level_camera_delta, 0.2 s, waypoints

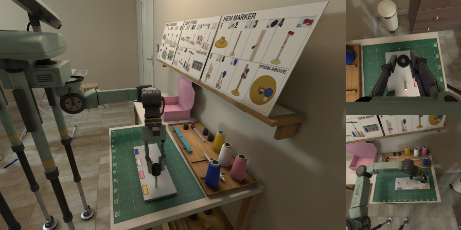R -43 432 473, 11 86 -49, -98 0 -22, 32. Base. Camera 549, 2 43 90, 100 -4 0

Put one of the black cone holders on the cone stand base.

R500501499500500500468 B500500500
